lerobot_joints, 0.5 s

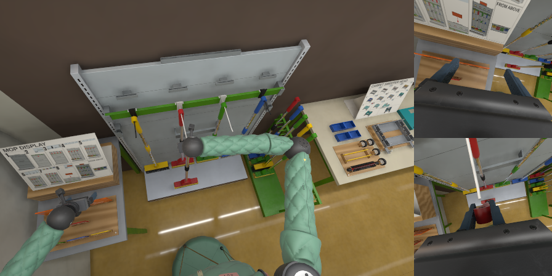R joints 78 35 -77 119 58 -97 81, 726 -39 380, 43 -2 -90, -5 -100 0, 30. L joints 76 90 -89 128 60 -56 45, 622 504 290, 51 -2 -86, -5 -100 0, 102. Torso joints 858. Base. Camera 339 67 1355, 37 -20 -91, -28 -95 9
{"right_j1.pos": 77.8, "right_j2.pos": 34.9, "right_j3.pos": -77.1, "right_j4.pos": 119.1, "right_j5.pos": 58.2, "right_j6.pos": -96.7, "right_j7.pos": 81.5, "right_grip.pos": 27, "left_j1.pos": 75.7, "left_j2.pos": 90.4, "left_j3.pos": -89.4, "left_j4.pos": 128.5, "left_j5.pos": 59.7, "left_j6.pos": -55.7, "left_j7.pos": 44.7, "left_grip.pos": 93, "t1.pos": 858.0, "forward.pos": 0.0, "left.pos": 0.0, "turn_left.pos": 0.0}

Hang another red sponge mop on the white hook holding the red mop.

{"right_j1.pos": 78.1, "right_j2.pos": 34.7, "right_j3.pos": -77.2, "right_j4.pos": 116.7, "right_j5.pos": 58.2, "right_j6.pos": -95.5, "right_j7.pos": 79.8, "right_grip.pos": 23, "left_j1.pos": 75.7, "left_j2.pos": 90.4, "left_j3.pos": -89.4, "left_j4.pos": 128.5, "left_j5.pos": 59.7, "left_j6.pos": -55.6, "left_j7.pos": 44.7, "left_grip.pos": 93, "t1.pos": 858.2, "forward.pos": 0.0, "left.pos": 0.0, "turn_left.pos": 0.0}
